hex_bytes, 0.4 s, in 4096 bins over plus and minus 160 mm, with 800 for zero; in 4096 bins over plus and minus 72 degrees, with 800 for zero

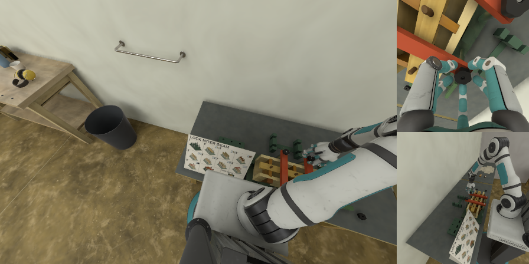R 649 741 258, 0 100 1, 66 -1 75, 45, tips 0 -31 147, 29 -10 146, 18 25 147, -18 25 146, -29 -9 147. Base. Camera 950, 0 86 50, 100 0 0

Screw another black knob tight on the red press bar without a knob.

8008008007FC7FC2FCB79800800800800800800800800800800800800800800800800800800
